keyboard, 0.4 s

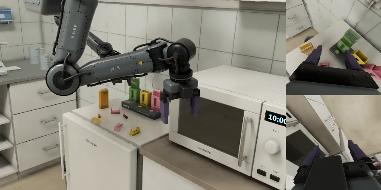R 124 362 895, 5 99 11, -92 9 -38, 94. L -102 454 1574, 9 70 71, 99 0 -12, 72. Base. Camera 615, 1 31 95, 100 -2 0

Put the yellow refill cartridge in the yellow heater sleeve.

L> a56 w16 i1 q23 z3
